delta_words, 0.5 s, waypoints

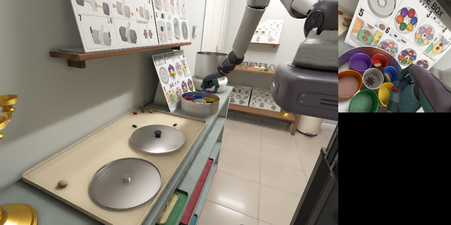R 233 319 1020, 0 100 0, -77 0 64, 5, tips 18 31 106, 19 56 107, 7 44 64, -10 42 57, -22 41 52. Base. Camera 400, 2 40 92, 100 -4 0

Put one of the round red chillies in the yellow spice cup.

R right 2 down 1 away 7 tipaway 0 close 3t500501500i501495497m500500500r500500500l500500500 B500500500
